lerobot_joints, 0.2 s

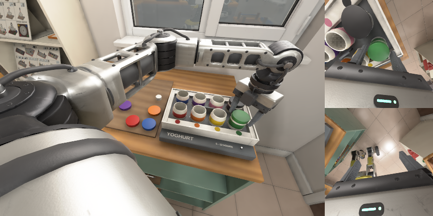R joints 150 70 -120 122 -60 102 -129, 310 -290 285, 0 0 -100, 0 -100 0, 110. L joints 86 21 -86 78 -94 92 44, 506 77 106, 0 0 -100, -24 -97 0, 66. Torso joints 391. Base. Head 46 45. Camera 97 58 446, 49 50 -71, 72 -70 0
{"right_j1.pos": 149.7, "right_j2.pos": 69.6, "right_j3.pos": -120.4, "right_j4.pos": 122.5, "right_j5.pos": -59.9, "right_j6.pos": 102.1, "right_j7.pos": -129.3, "right_grip.pos": 100, "left_j1.pos": 86.3, "left_j2.pos": 20.7, "left_j3.pos": -86.3, "left_j4.pos": 78.3, "left_j5.pos": -93.8, "left_j6.pos": 91.7, "left_j7.pos": 43.6, "left_grip.pos": 60, "t1.pos": 391.0, "forward.pos": 0.0, "left.pos": 0.0, "turn_left.pos": 0.0, "pan.pos": 45.7, "tilt.pos": 45.3}

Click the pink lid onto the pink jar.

{"right_j1.pos": 149.7, "right_j2.pos": 69.6, "right_j3.pos": -120.4, "right_j4.pos": 122.5, "right_j5.pos": -59.9, "right_j6.pos": 102.1, "right_j7.pos": -129.2, "right_grip.pos": 100, "left_j1.pos": 87.3, "left_j2.pos": 21.0, "left_j3.pos": -85.8, "left_j4.pos": 78.8, "left_j5.pos": -93.0, "left_j6.pos": 92.8, "left_j7.pos": 43.9, "left_grip.pos": 60, "t1.pos": 391.0, "forward.pos": 0.0, "left.pos": 0.0, "turn_left.pos": 0.0, "pan.pos": 45.7, "tilt.pos": 45.3}
